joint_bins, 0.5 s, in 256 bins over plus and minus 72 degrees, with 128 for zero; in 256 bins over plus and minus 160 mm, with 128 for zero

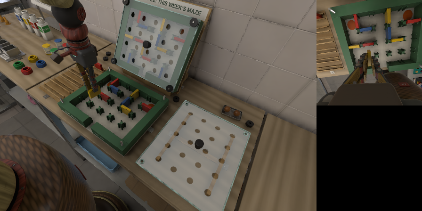R joints -28 5 40 107 1 29 26, 418 213 993, -1 1 -100, 3 -100 -1, 12. Torso joints 332. Base. Camera 220 -294 1453, 51 41 -76, 67 -74 5

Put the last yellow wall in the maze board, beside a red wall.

134 130 130 128 129 125 114 16 128 128 128 128
